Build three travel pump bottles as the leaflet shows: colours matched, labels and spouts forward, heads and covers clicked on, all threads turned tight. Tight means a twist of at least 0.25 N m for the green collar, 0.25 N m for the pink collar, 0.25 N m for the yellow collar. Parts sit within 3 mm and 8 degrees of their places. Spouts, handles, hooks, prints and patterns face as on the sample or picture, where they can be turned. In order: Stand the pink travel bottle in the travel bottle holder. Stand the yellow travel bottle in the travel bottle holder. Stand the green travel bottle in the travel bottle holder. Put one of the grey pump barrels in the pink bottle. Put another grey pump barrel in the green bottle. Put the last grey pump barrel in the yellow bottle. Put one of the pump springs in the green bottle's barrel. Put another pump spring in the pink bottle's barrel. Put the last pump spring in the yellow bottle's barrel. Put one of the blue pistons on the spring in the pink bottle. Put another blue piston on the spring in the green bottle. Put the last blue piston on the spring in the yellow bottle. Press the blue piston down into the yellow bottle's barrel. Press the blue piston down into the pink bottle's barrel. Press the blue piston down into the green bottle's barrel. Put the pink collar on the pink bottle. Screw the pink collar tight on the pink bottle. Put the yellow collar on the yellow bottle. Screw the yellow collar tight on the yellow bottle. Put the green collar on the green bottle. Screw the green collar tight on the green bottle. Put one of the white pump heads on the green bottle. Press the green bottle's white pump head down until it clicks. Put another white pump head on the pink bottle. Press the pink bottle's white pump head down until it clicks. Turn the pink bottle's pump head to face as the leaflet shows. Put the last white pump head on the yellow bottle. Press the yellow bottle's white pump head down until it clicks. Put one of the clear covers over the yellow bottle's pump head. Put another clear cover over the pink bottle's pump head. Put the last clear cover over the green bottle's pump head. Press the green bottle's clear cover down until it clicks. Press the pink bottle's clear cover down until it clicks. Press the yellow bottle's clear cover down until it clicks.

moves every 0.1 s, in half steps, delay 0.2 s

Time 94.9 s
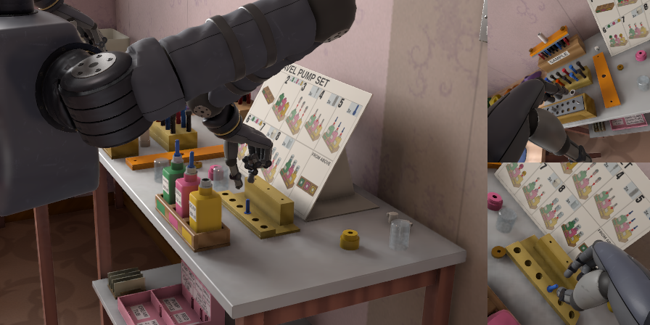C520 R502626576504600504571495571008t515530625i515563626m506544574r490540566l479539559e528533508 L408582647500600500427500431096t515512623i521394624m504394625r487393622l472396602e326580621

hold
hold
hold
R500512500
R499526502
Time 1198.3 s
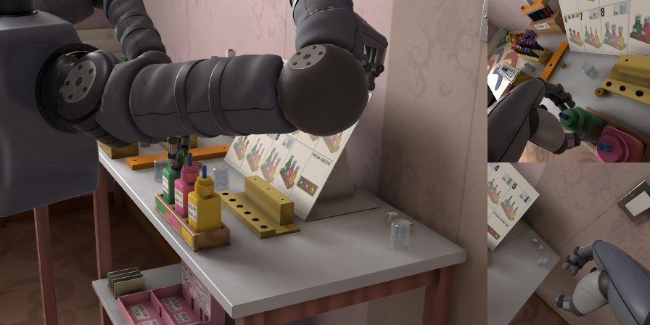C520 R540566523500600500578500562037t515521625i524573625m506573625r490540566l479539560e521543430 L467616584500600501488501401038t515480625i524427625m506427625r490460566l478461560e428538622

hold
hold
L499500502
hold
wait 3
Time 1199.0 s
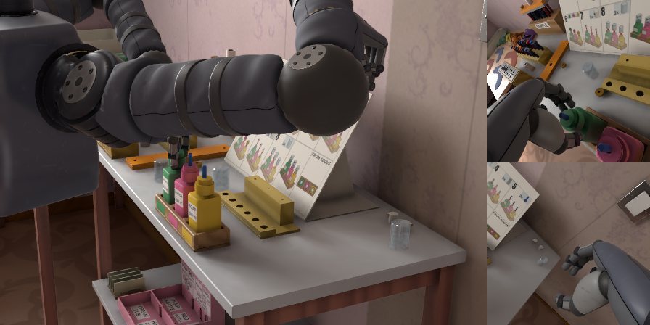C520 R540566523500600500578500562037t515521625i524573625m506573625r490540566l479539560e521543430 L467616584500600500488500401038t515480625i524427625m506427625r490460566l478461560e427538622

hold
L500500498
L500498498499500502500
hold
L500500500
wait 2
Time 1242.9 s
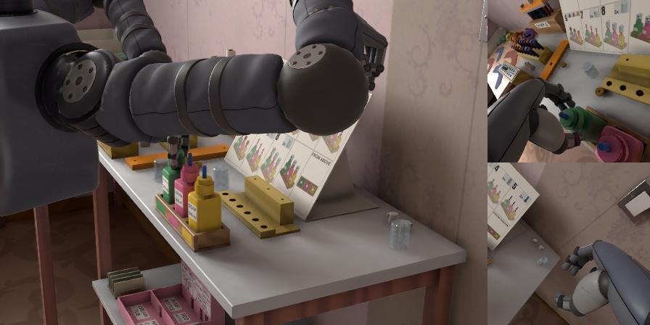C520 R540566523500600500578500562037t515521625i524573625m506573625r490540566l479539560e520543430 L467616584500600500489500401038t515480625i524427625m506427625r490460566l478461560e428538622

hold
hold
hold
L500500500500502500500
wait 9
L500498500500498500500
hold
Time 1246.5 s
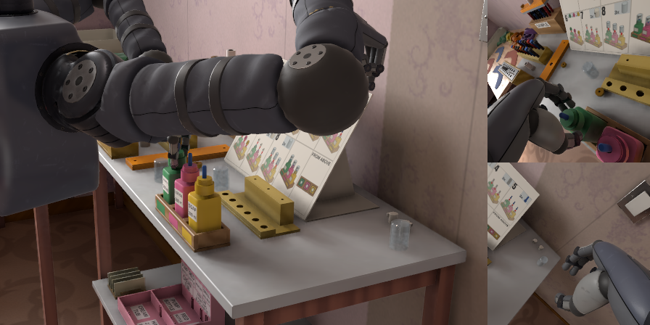C520 R540566523500600500578500562037t515521625i524573625m506573625r490540566l479539560e520543430 L467616584500600500489500401038t515480625i524427625m506427625r490460566l478461560e428538622

hold
L500500500
hold
hold
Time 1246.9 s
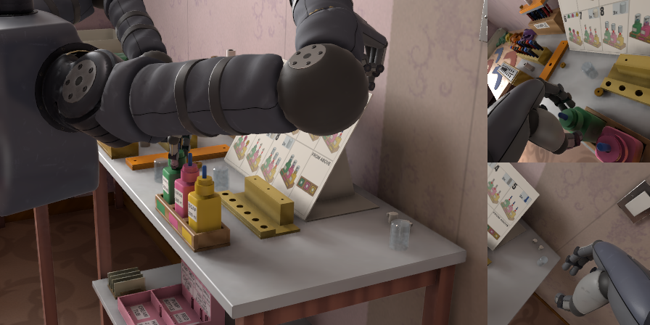C520 R540566523500600500578500562037t515521625i524573625m506573625r490540566l479539560e520543430 L467616584500600500488500401038t515480625i524427625m506427625r490460566l478461560e428538622

hold
hold
hold
L498500500
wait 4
L500500500500498500500
hold
L500498502
hold
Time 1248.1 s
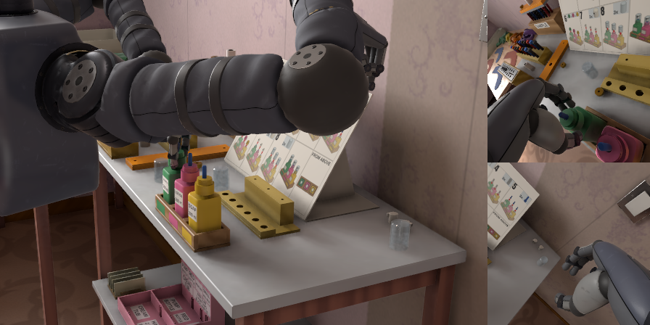C520 R540566523500600500578500562037t515521625i524573625m506573625r490540566l479539560e520543430 L467616584500600500489500401038t515480625i524427625m506427625r490460566l478461560e428538622

hold
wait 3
L498502499
hold
hold
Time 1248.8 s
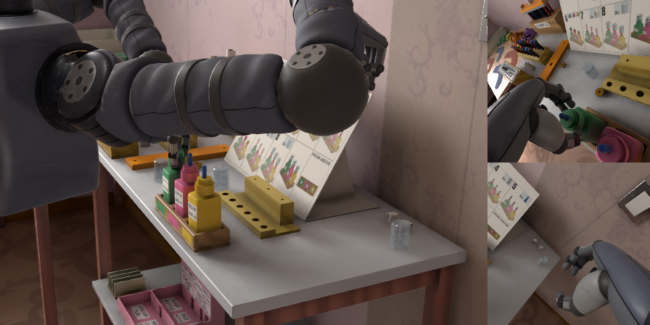C520 R540566523500600500578500562037t515521625i524573625m506573625r490540566l479539560e520543430 L467616584500600500489500401038t515480625i524427625m506427625r490460566l478461560e428538622

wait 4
L502500500500502500500
hold
hold
hold
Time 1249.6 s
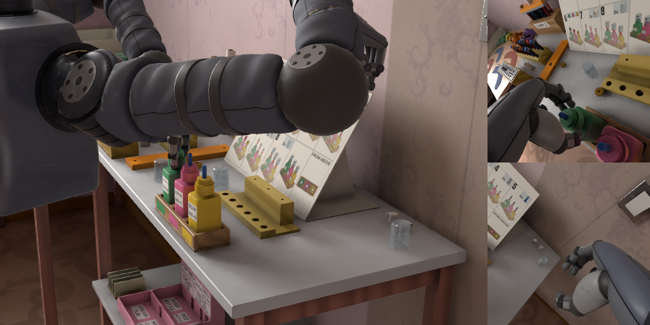C520 R540566523500600500578500562037t515521625i524573625m506573625r490540566l479539560e520543430 L467616584500600500488500401038t515480625i524427625m506427625r490460566l478461560e428538622

hold
hold
L498498500
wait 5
L500500500500498500500
hold
hold
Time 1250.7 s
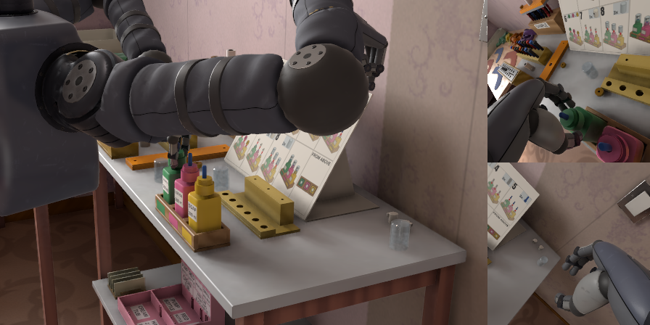C520 R540566523500600500578500562037t515521625i524573625m506573625r490540566l479539560e520543430 L467616584500600500488500401038t515480625i524427625m506427625r490460566l478461560e428538622

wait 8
L500502500
hold
hold
hold
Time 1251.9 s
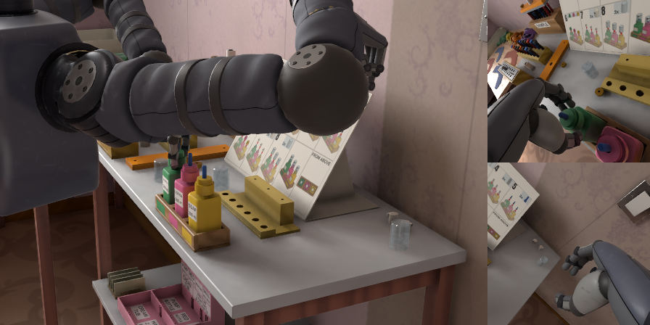C520 R540566523500600500578500562037t515521625i524573625m506573625r490540566l479539560e520543430 L467616584500600500489500401038t515480625i524427625m506427625r490460566l478461560e428538622

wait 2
L500498502
hold
L500498500
L500498500500502500500
hold
L498500500
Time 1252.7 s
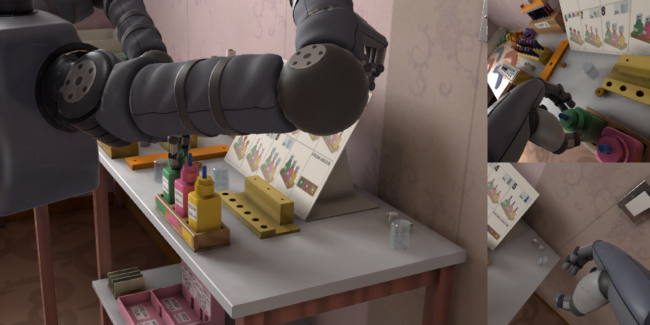C520 R540566523500600500578500562037t515521625i524573625m506573625r490540566l479539560e520543430 L467616584500600500489500401038t515480625i524427625m506427625r490460566l478461560e428538622

hold
hold
hold
L500502498
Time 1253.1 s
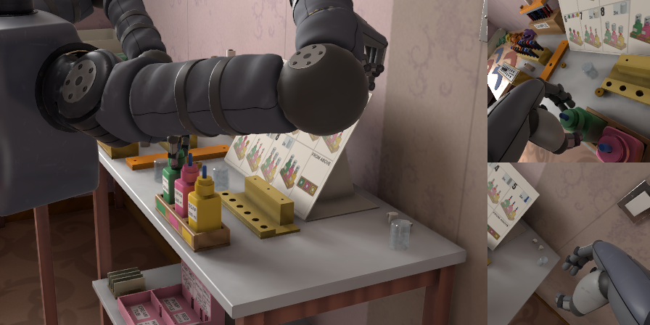C520 R540566523500600500578500562037t515521625i524573625m506573625r490540566l479539560e520543430 L467616584500600500488500401038t515480625i524427625m506427625r490460566l478461560e427538622

hold
L498502500500498500500
L498500500
hold
hold
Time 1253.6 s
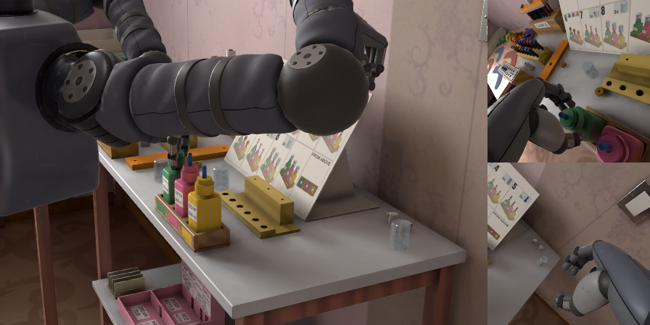C520 R540566523500600500578500562037t515521625i524573625m506573625r490540566l479539560e520543430 L467616584500600500489500401038t515480625i524427625m506427625r490460566l478461560e428538622

hold
hold
L502498500
L502498500500502500500
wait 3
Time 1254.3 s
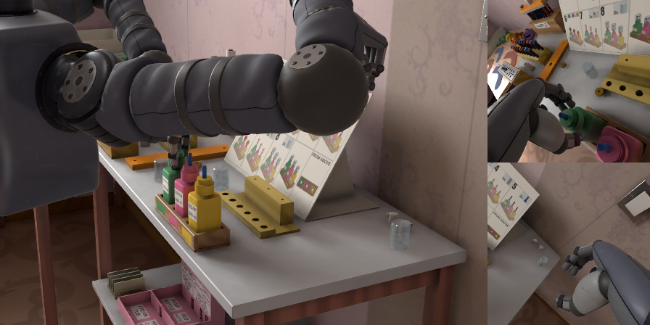C520 R540566523500600500578500562037t515521625i524573625m506573625r490540566l479539560e520543430 L467616584500600500488500401038t515480625i524427625m506427625r490460566l478461560e428538622

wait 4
L499500502
hold
L500500500500498500500
L500500500
hold
hold
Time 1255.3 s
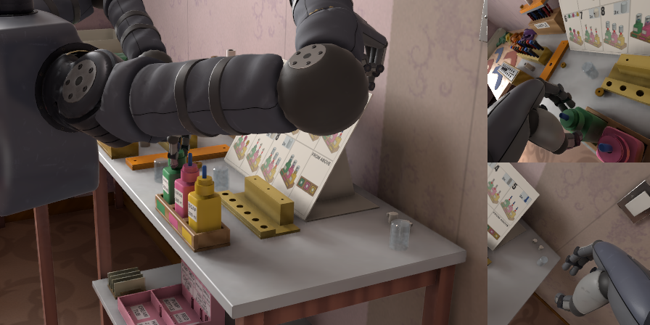C520 R540566523500600500578500562037t515521625i524573625m506573625r490540566l479539560e520543430 L467616584500600500489500401038t515480625i524427625m506427625r490460566l478461560e427538622

hold
hold
hold
L500500498
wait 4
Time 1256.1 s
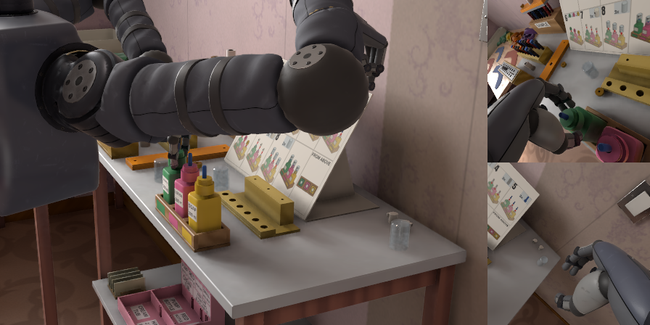C520 R540566523500600500578500562037t515521625i524573625m506573625r490540566l479539560e520543430 L467616584500600500489500401038t515480625i524427625m506427625r490460566l478461560e428538622

hold
L500500500500502498500
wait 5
L499500502500498502500
hold
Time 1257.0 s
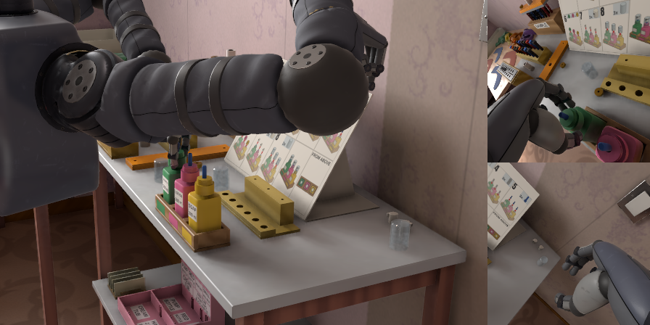C520 R540566523500600500578500562037t515521625i524573625m506573625r490540566l479539560e520543430 L467616584501600500488500401038t515480625i524427625m506427625r490460566l478461560e427538622

L500500500
hold
hold
hold
hold
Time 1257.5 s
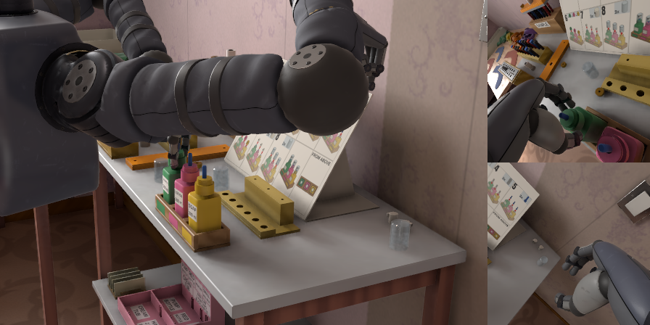C520 R540566523500600500578500562037t515521625i524573625m506573625r490540566l479539560e520543430 L467616584500600500489500401038t515480625i524427625m506427625r490460566l478461560e428538622

hold
L500500498500502500500
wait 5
L500498500
hold
hold
L500500502
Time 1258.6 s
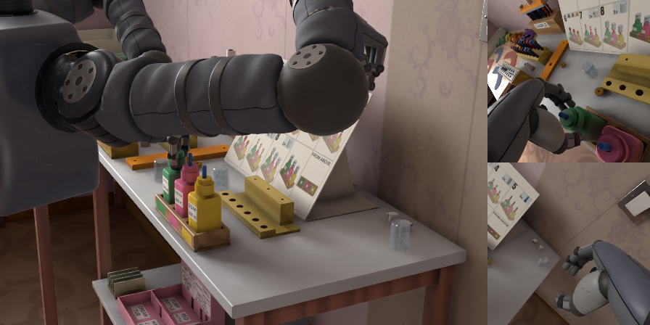C520 R540566523500600500578500562037t515521625i524573625m506573625r490540566l479539560e520543430 L467616584500600500488500401038t515480625i524427625m506427625r490460566l478461560e428538622

hold
hold
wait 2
L500500498500498498500
hold
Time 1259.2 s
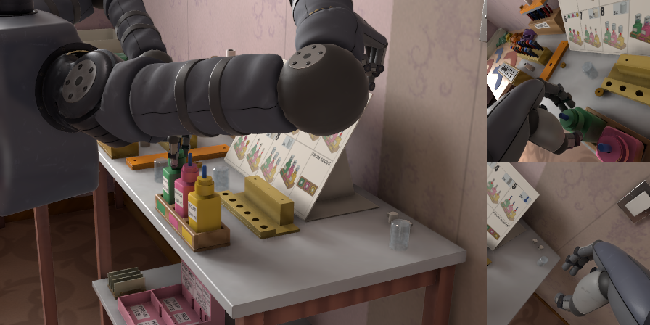C520 R540566523500600500578500562037t515521625i524573625m506573625r490540566l479539560e520543430 L467616584500600500488500401038t515480625i524427625m506427625r490460566l478461560e427538622

hold
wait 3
L498500500500500502500
hold
hold
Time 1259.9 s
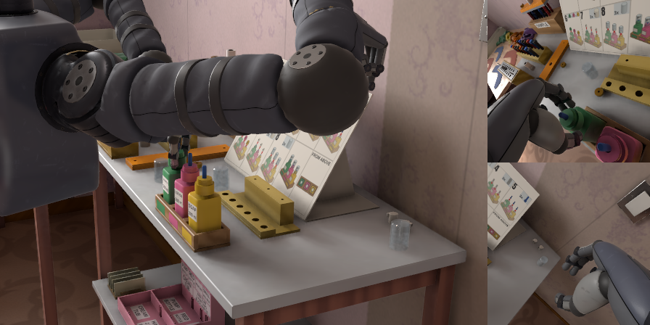C520 R540566523500600500578500562037t515521625i524573625m506573625r490540566l479539560e520543430 L467616584501600500489500401038t515480625i524427625m506427625r490460566l478461560e428538622

hold
hold
L500502502
L500502502500502500500
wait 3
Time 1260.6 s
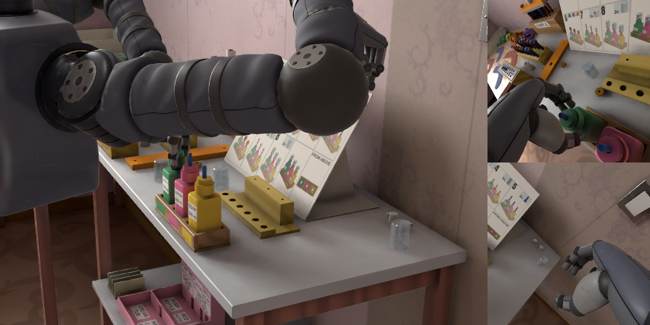C520 R540566523500600500578500562037t515521625i524573625m506573625r490540566l479539560e520543430 L467616584500600500488500401038t515480625i524427625m506427625r490460566l478461560e428538622

hold
L500498500
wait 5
L500500498
hold
hold
hold
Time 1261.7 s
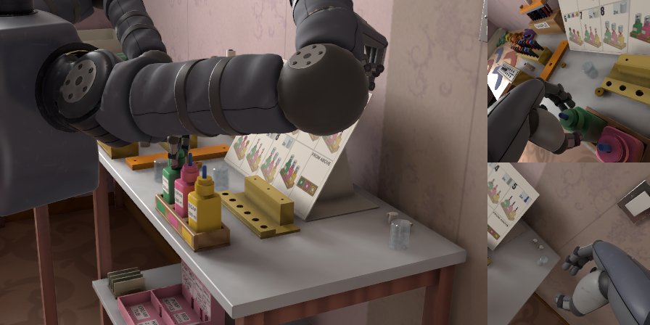C520 R540566523500600500578500562037t515521625i524573625m506573625r490540566l479539560e520543430 L467616584500600500488500401038t515480625i524427625m506427625r490460566l478461560e428538622

hold
hold
L498500500500498498500
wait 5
L500498500
L502498501502500501500
hold
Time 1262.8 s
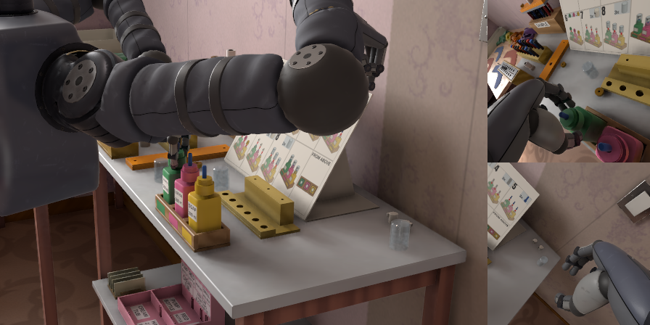C520 R540566523500600500578500562037t515521625i524573625m506573625r490540566l479539560e520543430 L467616584501600500489500401038t515480625i524427625m506427625r490460566l478461560e427538622

L500500500
hold
hold
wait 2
L500500498498502500500
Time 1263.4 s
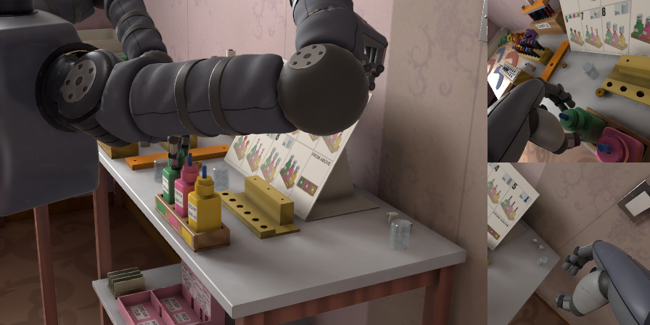C520 R540566523500600500578500562037t515521625i524573625m506573625r490540566l479539560e520543430 L467616584500600501489501401038t515480625i524427625m506427625r490460566l478461560e428538622

L498502499
hold
hold
hold
hold
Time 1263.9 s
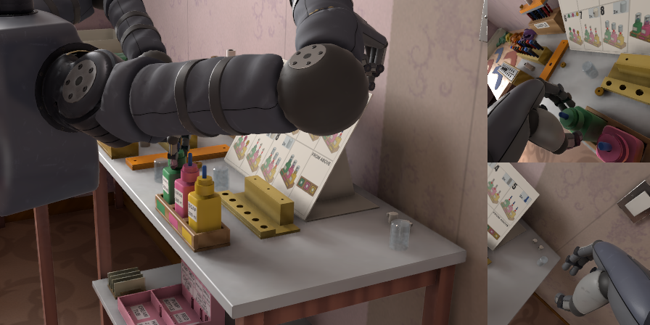C520 R540566523500600500578500562037t515521625i524573625m506573625r490540566l479539560e520543430 L467616584500600500488500401038t515480625i524427625m506427625r490460566l478461560e428538622

hold
L500498500500500498500
hold
L500500502
hold
L500500500
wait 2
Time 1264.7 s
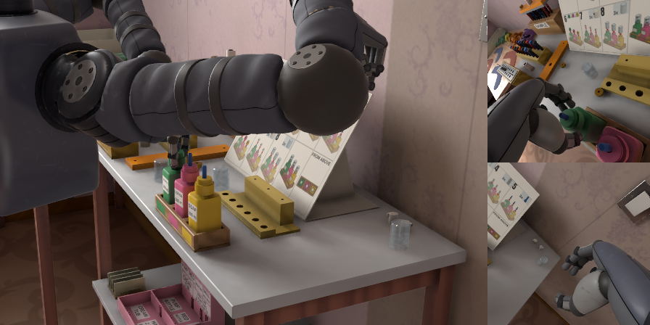C520 R540566523500600500578500562037t515521625i524573625m506573625r490540566l479539560e520543430 L467616584501600500488500401038t515480625i524427625m506427625r490460566l478461560e427538623

hold
hold
L500500500500498502500
hold
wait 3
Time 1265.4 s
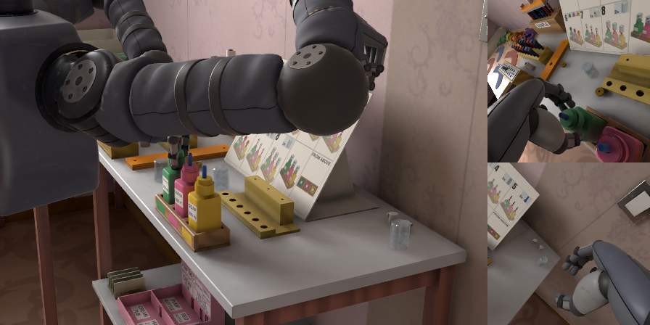C520 R540566523500600500578500562037t515521625i524573625m506573625r490540566l479539560e520543430 L467616584500600500489500401038t515480625i524427625m506427625r490460566l478461560e428538622

hold
hold
hold
hold
hold
L500500500500502498500
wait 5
L498500500
L498500500502498501500
hold
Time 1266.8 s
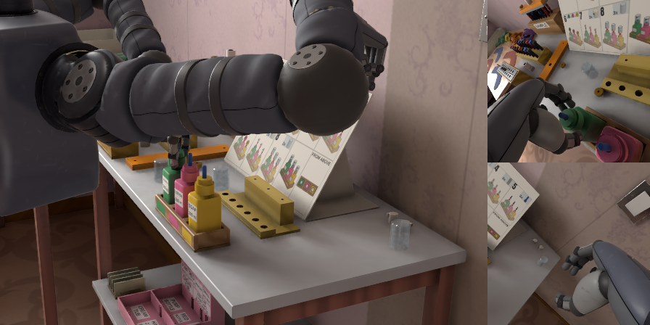C520 R540566523500600500578500562037t515521625i524573625m506573625r490540566l479539560e520543430 L467616584500600500488500401038t515480625i524427625m506427625r490460566l478461560e427538623

L500500500500500500500
hold
hold
hold
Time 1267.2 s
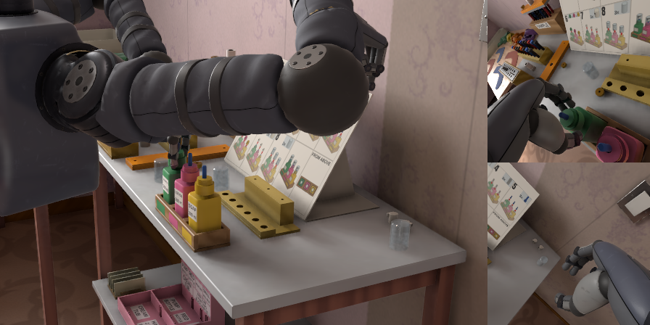C520 R541566522500600500578500562037t515521625i524573625m506573625r490540566l479539560e520543430 L467616584500600500489500401038t515480625i524427625m506427625r490460566l478461560e428538622

hold
hold
L502500500498500500500
Le500494498
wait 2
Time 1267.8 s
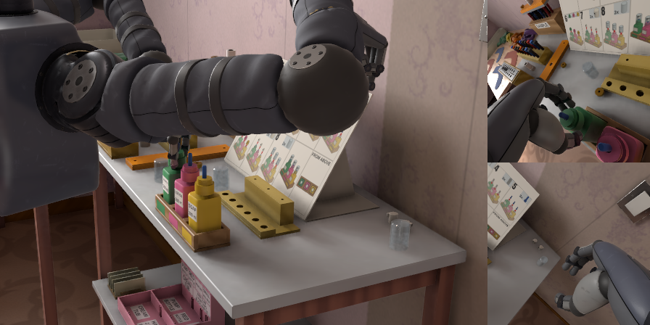C520 R540566523500600500578500562037t515521625i524573625m506573625r490540566l479539560e520543430 L467616584500600499489499401038t515480625i524427625m506427625r490460566l478461560e428538622

hold
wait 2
L498500499
L498500499502502500500
hold
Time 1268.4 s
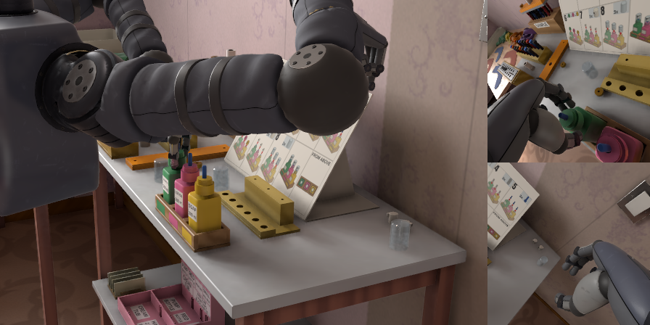C520 R540566523500600500578500562037t515521625i524573625m506573625r490540566l479539560e520543430 L467616584500600500489500401038t515480625i524427625m506427625r490460566l478461560e428537622

hold
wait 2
L500498502500498500500
hold
hold
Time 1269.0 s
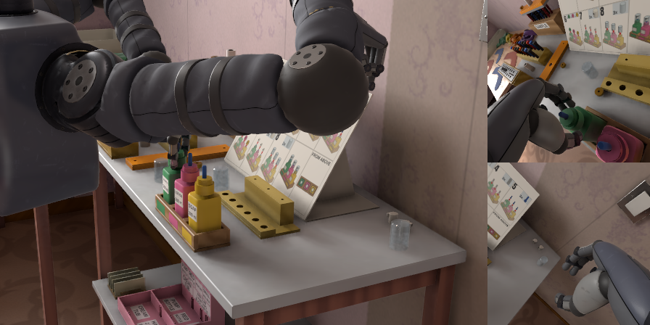C520 R540566523500600500578500562037t515521625i524573625m506573625r490540566l479539560e520543430 L467616584500600500488500401038t515480625i524427625m506427625r490460566l478461560e428537622

hold
hold
hold
L500500500498500499500
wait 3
